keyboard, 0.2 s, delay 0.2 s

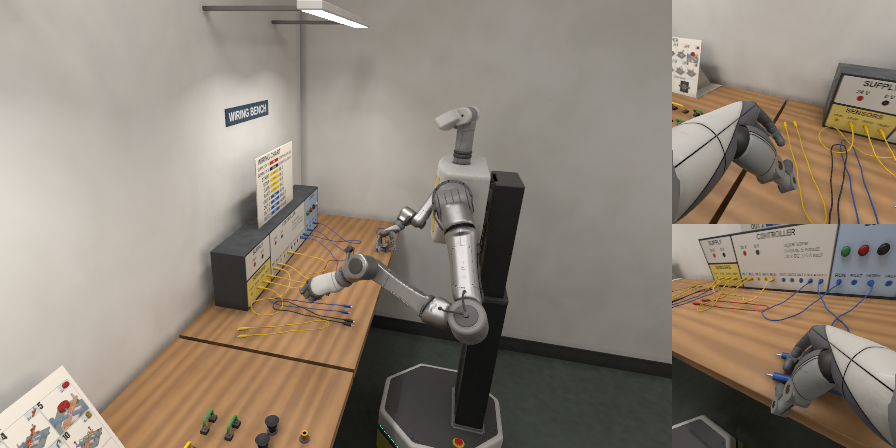R 276 927 1958, -6 80 -60, -99 0 10, 12, tips 16 30 122, 18 71 124, 7 47 80, -11 44 71. L -56 749 1231, -21 80 57, 94 0 34, 13, tips 16 -31 122, 18 -71 123, 6 -47 80, -11 -43 71. Base. Camera 932, 1 37 93, 100 -2 0

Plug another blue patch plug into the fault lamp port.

R> x2 thumb 0 2 0 index 0 -2 0 L> x1
